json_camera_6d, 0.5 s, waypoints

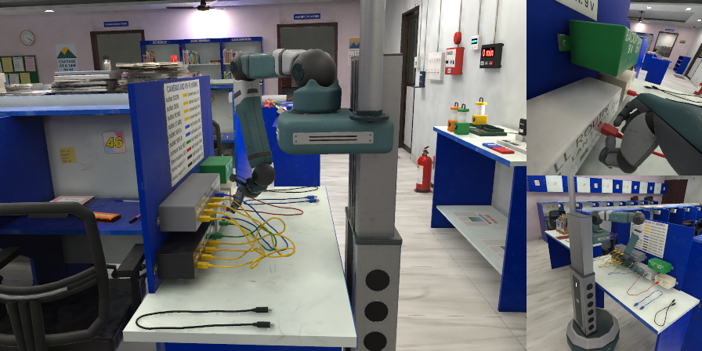R -116 129 1581, -50 83 25, -1 -29 96, 11, tips 18 28 106, 18 65 108, 6 43 73. Base. Camera 546, -3 -97 -24
{"arm": {"position": [-0.116, 0.129, 1.581], "rotation": [-0.863, -0.480, -0.154, -0.009, -0.291, 0.957], "gripper": 0.011, "thumb": [0.018, 0.028, 0.106], "index": [0.018, 0.065, 0.108], "middle": [0.006, 0.043, 0.073]}, "base": [0.000, 0.000, 0.000]}

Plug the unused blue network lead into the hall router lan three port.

{"arm": {"position": [-0.064, 0.089, 1.566], "rotation": [-0.864, -0.498, -0.068, 0.093, -0.292, 0.952], "gripper": 0.010, "thumb": [0.018, 0.029, 0.106], "index": [0.018, 0.065, 0.108], "middle": [0.006, 0.044, 0.074]}, "base": [0.000, 0.000, 0.000]}
